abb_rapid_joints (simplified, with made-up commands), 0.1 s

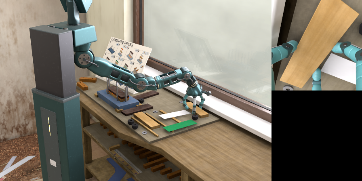R joints 39 54 50 9 -65 167, 580 -383 33, 0 0 -100, -89 45 0, 68, tips 0 -48 152, 34 20 152, -34 20 152. Torso joints 549. Base. Camera -1153 -1324 926, 73 58 -37, 62 -78 0
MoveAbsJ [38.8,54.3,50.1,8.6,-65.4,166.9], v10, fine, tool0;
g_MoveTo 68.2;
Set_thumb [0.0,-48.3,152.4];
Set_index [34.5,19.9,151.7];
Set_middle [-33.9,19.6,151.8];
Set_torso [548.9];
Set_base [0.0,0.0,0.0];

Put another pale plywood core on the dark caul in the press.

MoveAbsJ [38.8,54.1,49.9,8.7,-64.9,166.8], v100, fine, tool0;
g_MoveTo 53.5;
Set_thumb [0.0,-34.7,150.3];
Set_index [27.5,11.9,149.7];
Set_middle [-27.9,11.6,149.8];
Set_torso [566.3];
